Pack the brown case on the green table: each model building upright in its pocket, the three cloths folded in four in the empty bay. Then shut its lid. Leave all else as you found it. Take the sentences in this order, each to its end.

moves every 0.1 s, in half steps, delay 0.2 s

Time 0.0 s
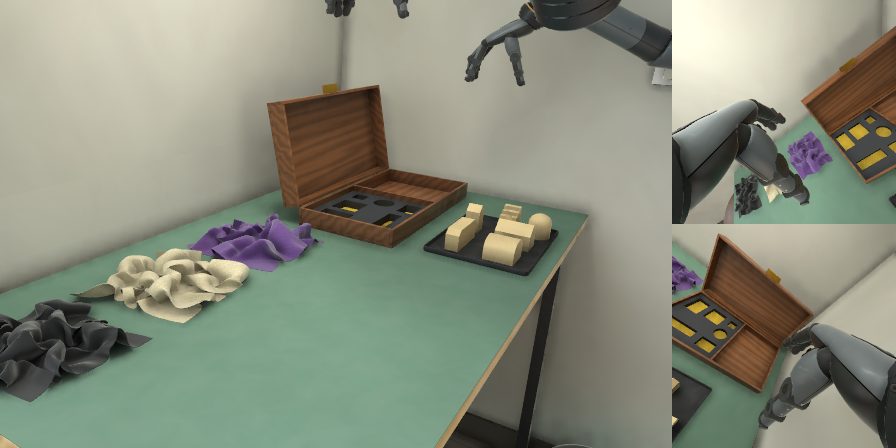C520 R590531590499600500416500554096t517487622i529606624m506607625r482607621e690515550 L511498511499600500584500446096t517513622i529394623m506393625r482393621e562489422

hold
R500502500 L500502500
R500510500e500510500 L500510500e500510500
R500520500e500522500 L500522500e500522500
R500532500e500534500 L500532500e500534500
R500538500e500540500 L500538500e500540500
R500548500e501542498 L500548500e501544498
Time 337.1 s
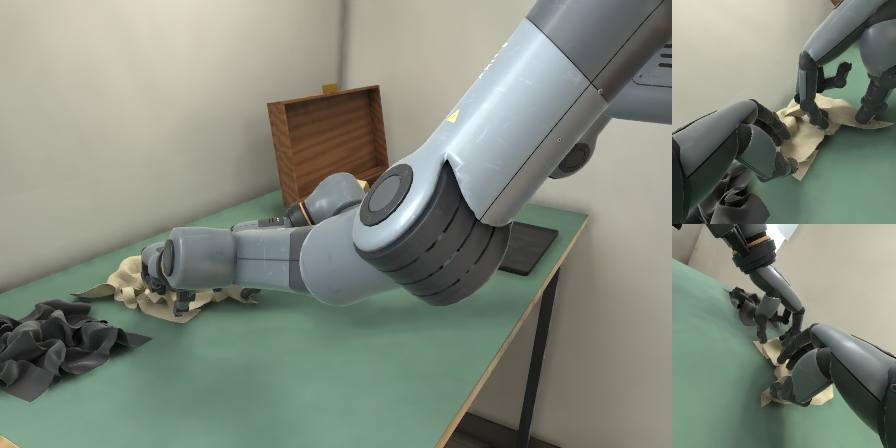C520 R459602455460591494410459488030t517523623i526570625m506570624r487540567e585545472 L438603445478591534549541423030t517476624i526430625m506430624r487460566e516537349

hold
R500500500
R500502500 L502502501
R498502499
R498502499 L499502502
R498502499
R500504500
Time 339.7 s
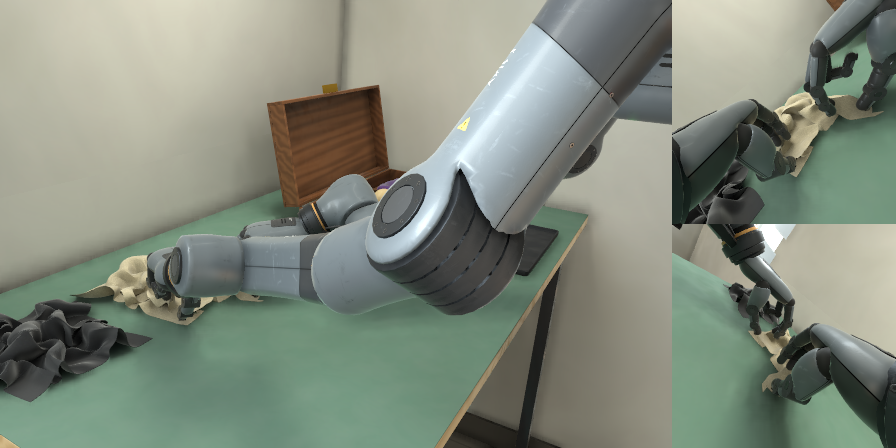C520 R464604460459591494410459488025t518529623i526570625m506570624r487540567e589546476 L441605443478591534549541423026t516472623i526430625m506430624r487460566e518538348

R527514522t497487502 L512510493t501510501
R528516520t497486502 L513510491
R529518518t497484502 L513510491t501512502
R532520517t496482502 L513512491t501513502
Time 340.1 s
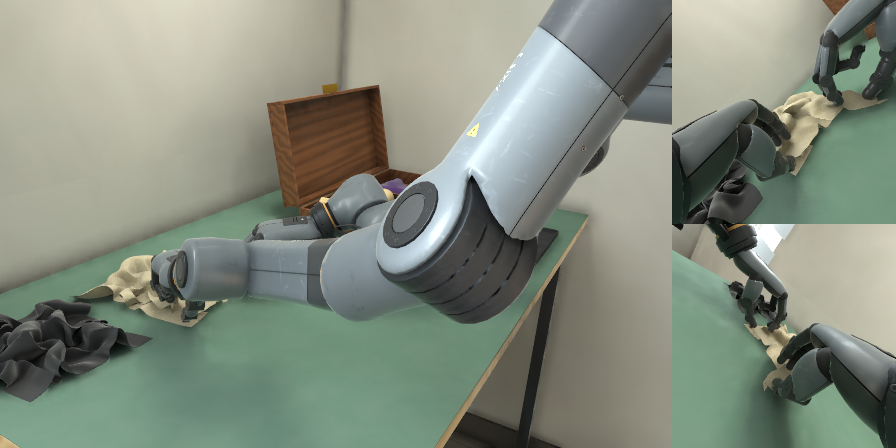C520 R468604464459591494410458487023t518530622i526570625m506570624r487540567e594546480 L442605442478591535549541423025t516471622i526430625m506430624r487460566e520539346

R534522516t496481503 L513512491t500514502
R534522516t496479503 L514514489
R532522517t497476503 L513514491t500516502
R530524516t496473503 L511514490498498499500t500517502
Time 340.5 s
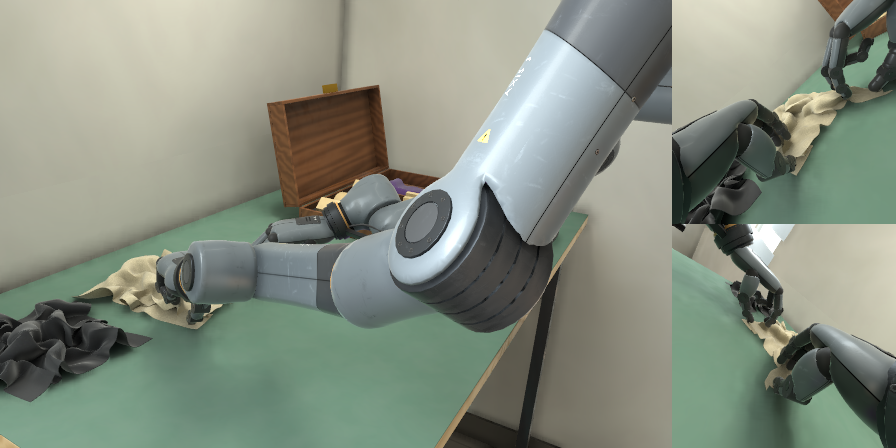C520 R474605466458591494410458487021t517533621i526570625m506570624r487540567e599547482 L445605440477591535549541423025t517472622i526430625m506430624r487460566e522540345

R524524514t496472503 L511514492t500518502
R521524512t496469502 L510516494t500519502
Rt496467502 Lt500519502
R514526509t496466502 Lt501520502
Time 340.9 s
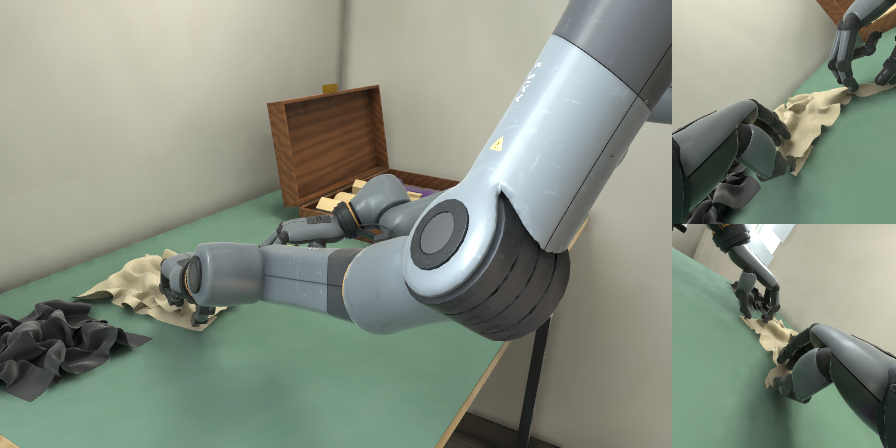C520 R477605468458590494411457487021t517533622i526570625m506570624r487540567e603547484 L446605439477591535549542424026t517472623i526430625m506430624r487460566e525541343

Rt496465501 Lt501521502
Rt496463501 Lt501522502
Rt497462500 Lt501522502
R513526510t497461500 Lt501523502
R516524512t497460499 L508514493t501523502
R521520512 L511512490t501523502
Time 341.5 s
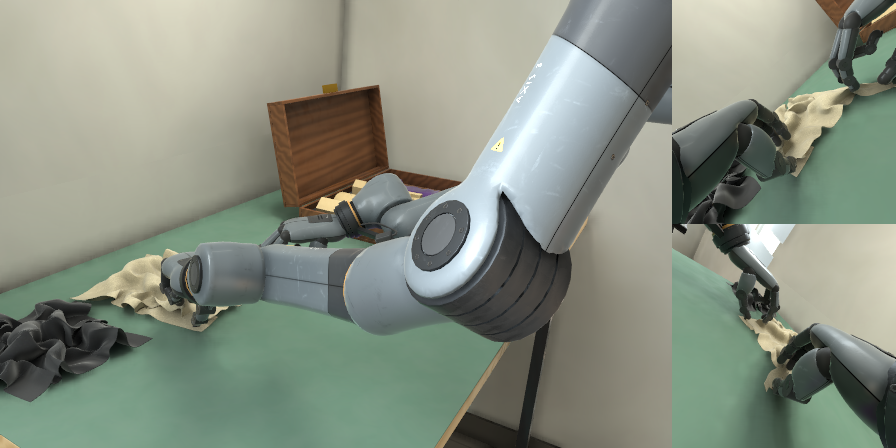C520 R477604468457590494411457487024t517530623i526570625m506570624r487540567e604547484 L446605439477591535549542424027t517473623i526430625m506430624r487460566e525541343

R526518515 L517512488t501522501
R532518517t498470498 L520512485t500521500
R535518519t499493500 L524512482
R536516521t499497500 L527510480t500518500
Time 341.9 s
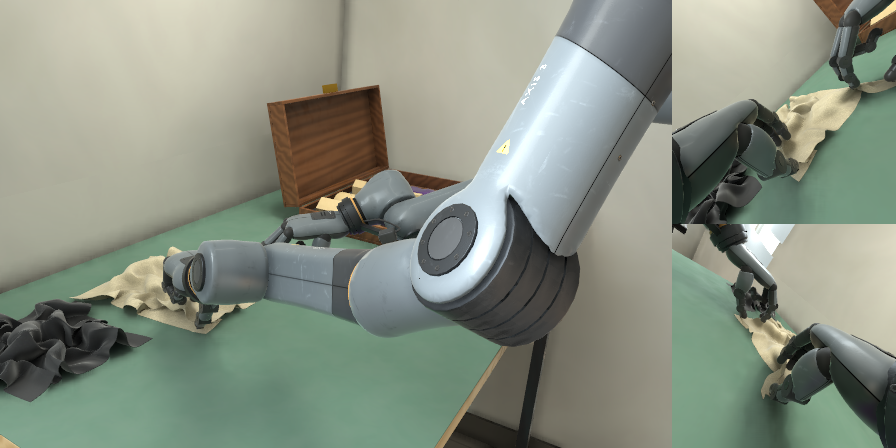C520 R479603469458590494410457487033t517521624i526570625m506570624r487540567e606547486 L448604438477591535549542424032t517478625i526430625m506430624r487460566e526541342

R538512522t499499500 L529510481t500515500
R535506519t498500500 L531508481t500513500
R534504518t499500500i499494499m500495499r500500499 L531508481t500511499
R533504515t500511498i499488498m500489498r500500497 L529506481t500509499
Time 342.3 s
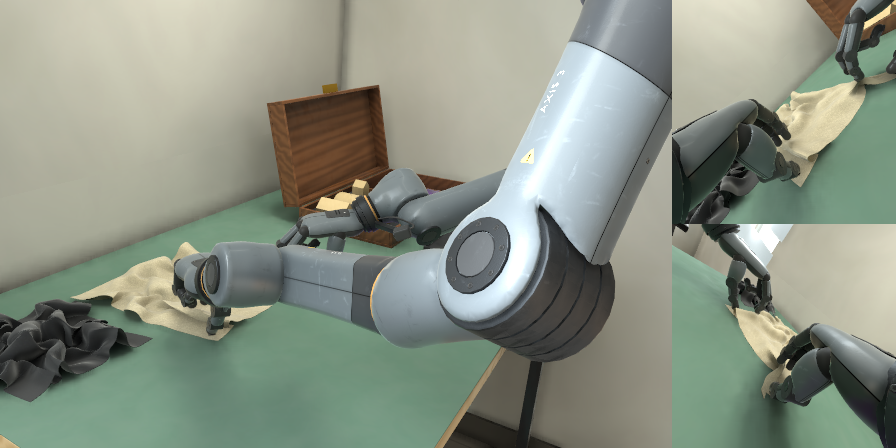C520 R486603473459591494410459488030t518524623i526570625m506570624r487540567e612546489 L453604435477591534549541423036t517483625i526430625m506430624r487460566e531542337

R532504513t501515496i499486497m500488497 L529506481t500506499
R532502511t501510498i499492498m500492498r500500497 L528504482t501503500
R532500508t499491502i501511501m500509502r500500502 L529504485t501501500
R533502505i501514503 L528504487t501500500
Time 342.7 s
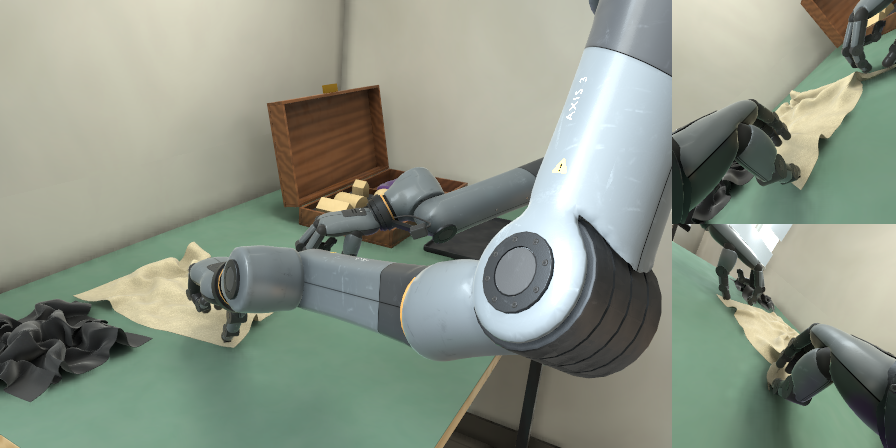C520 R493604476459591495410459488011t518533621i525559623m506561622r487540565e619545491 L459604431477591534550541423039t516486624i526430625m506430624r487460566e536542333

R533504505i501511502 L530502488t501498500
R534504503 L529502489t500497501
R534506503t500495501 L529502489t500496501
R535504501t500494501 L527502489t500496500
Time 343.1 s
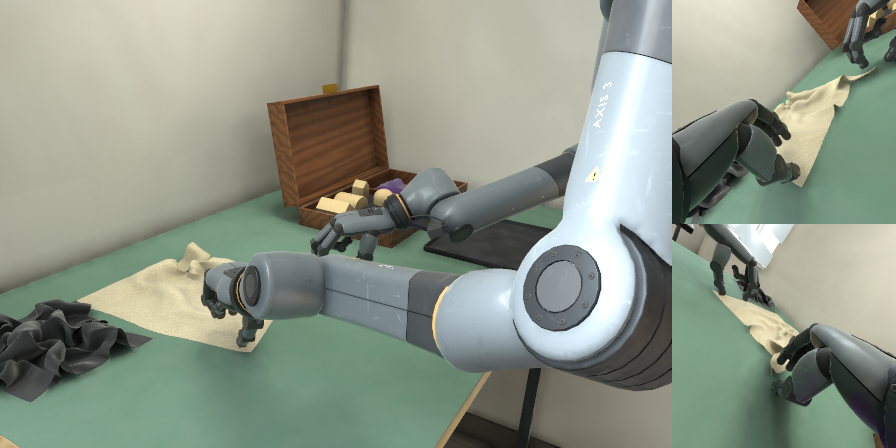C520 R500604477459591495410459488025t517528623i526569625m506569624r487540567e626544492 L465604428478591534550540423038t517484624i526430625m506430624r487460566e542542330

R535504501t500493502 L527502489t500496500
R534504503t500492502 L527500489
R530506503t499492502 L522500491t500498500
R526506501499500497500t499492501 L519502493
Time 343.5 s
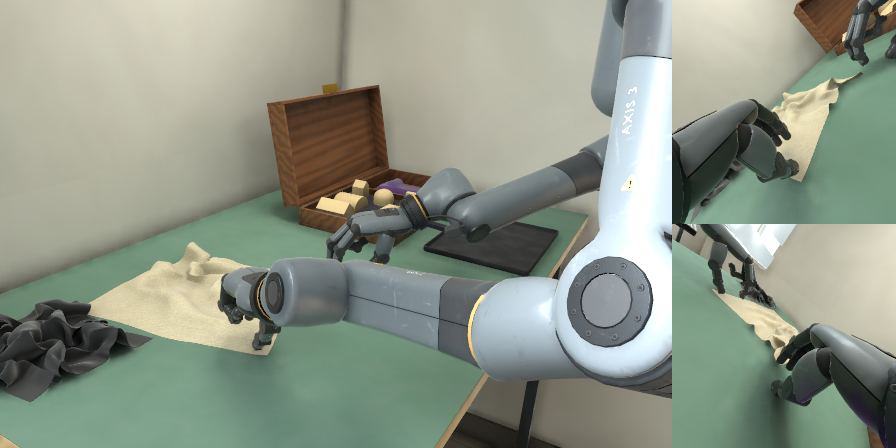C520 R507604478459591495410459488026t517527623i526570625m506570624r487540567e632543492 L471604426478591534550541423032t517479624i526430625m506430624r487460566e548542328

R521506503t499491501 L513504495t500499499
R514506502t499491501 L508502497
Rt499491501 L505500498
Rt499491501
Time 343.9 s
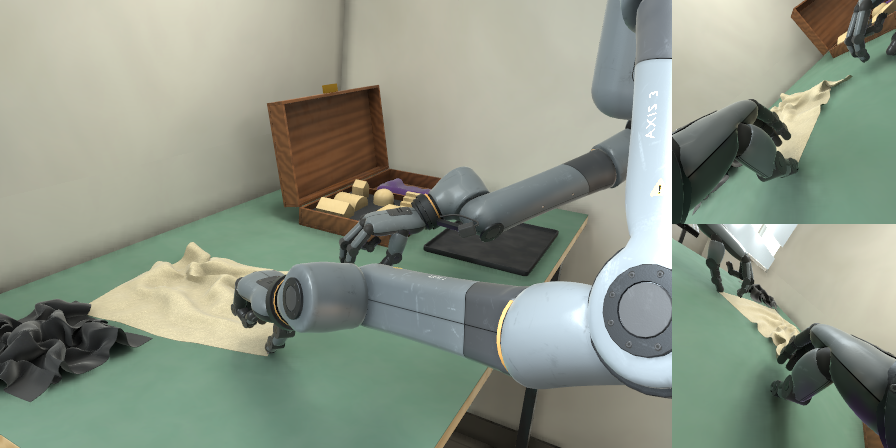C520 R512604478459591495410459488028t517526623i526570625m506570624r487540567e637542492 L475605424478591534550541423030t517477624i526430625m506430624r487460566e552542326

Rt499490501
hold
R504506500t499487501i500502500m500503500 Lt500503500i500497500m500497500
R504500500t499481500i501507500m500507500 L500496500t500507500i501493500m500493500
R504492502t499480500m500507500 L500492500
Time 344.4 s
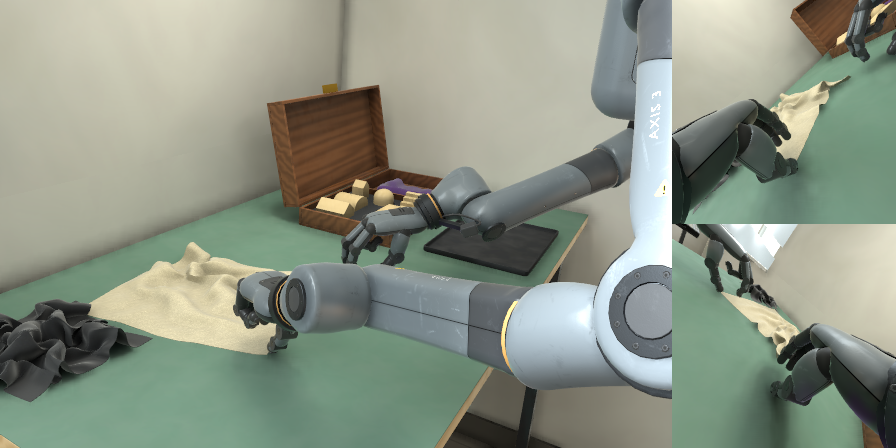C520 R513604478459591494410459488029t517525624i526570625m506570624r487540567e638542492 L476605424478591534550541423030t517477623i526430625m506430624r487460566e553542326

R502482501t499483499 L500488500
R500476500500498500500t500489499 L500486500
R493476501501494498500t501504500 L499484502
R489484504503490493500t501510500 L499484502498500499500
